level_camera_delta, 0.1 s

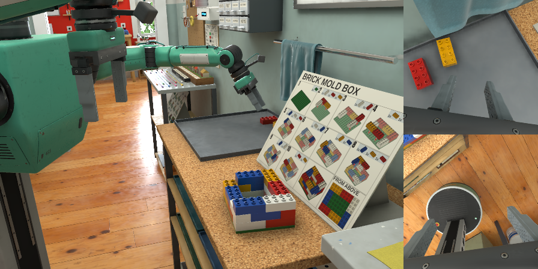R -167 145 586, 0 100 0, -18 0 -98, 110. L 198 347 1272, 50 85 -16, -35 2 -94, 44. Base. Camera 451, -2 33 94, 100 5 0

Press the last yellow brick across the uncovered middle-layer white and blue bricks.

R500500500 L535517514500481495500
